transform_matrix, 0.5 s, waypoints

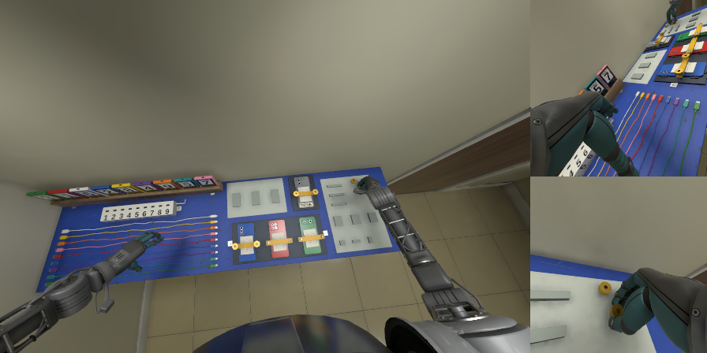R 407 -522 9, 0 0 -100, 80 -60 0, 20, tips 15 28 124, 24 62 125, 6 64 125, -10 40 61. L 252 414 155, 0 0 -100, -82 57 0, 96, tips 15 12 123, 21 -106 124, 4 -106 125, -13 -107 122. Base. Head -9 69. Camera 215 -8 864, 36 -5 -93, -15 -99 0
right matrix: 0.603 0.798 0.001 0.407 0.798 -0.603 0.003 -0.522 0.003 -0.001 -1.000 0.009; gripper: 0.020; thumb: 0.015 0.028 0.124; index: 0.024 0.062 0.125; middle: 0.006 0.064 0.125; ring: -0.010 0.040 0.061
left matrix: -0.568 -0.823 -0.004 0.252 -0.823 0.568 -0.004 0.414 0.005 0.001 -1.000 0.155; gripper: 0.096; thumb: 0.015 0.012 0.123; index: 0.021 -0.106 0.124; middle: 0.004 -0.106 0.125; ring: -0.013 -0.107 0.122
base: 0.000 0.000 0.000
head: -0.151 1.199

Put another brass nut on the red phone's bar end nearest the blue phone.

right matrix: 0.596 0.803 0.001 0.406 0.803 -0.596 0.004 -0.519 0.004 -0.001 -1.000 0.043; gripper: 0.005; thumb: 0.016 0.036 0.122; index: 0.023 0.056 0.124; middle: 0.006 0.060 0.124; ring: -0.010 0.042 0.058
head: -0.153 1.199
